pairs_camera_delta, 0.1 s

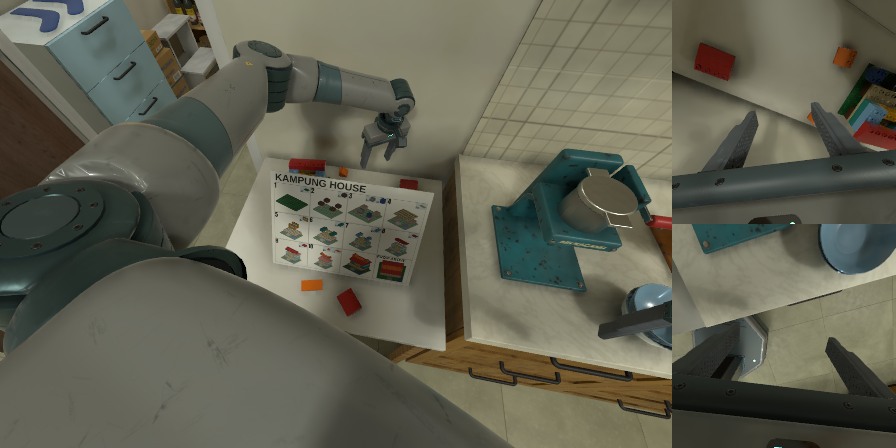R 516 213 442, 0 53 85, 83 48 -30, 128. L 132 -214 916, -8 37 93, -92 34 -21, 79. Base. Head 34 58. Camera 800, 0 -52 -85

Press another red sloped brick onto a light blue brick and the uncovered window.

R: position x=+0 y=+0 z=+0 rotation rx=+0.0 ry=-0.1 rz=+0.0 | L: position x=+70 y=+18 z=+17 rotation rx=+3.5 ry=+8.2 rz=+14.3 | base forward=+0 left=+0 turn_left=+0.0
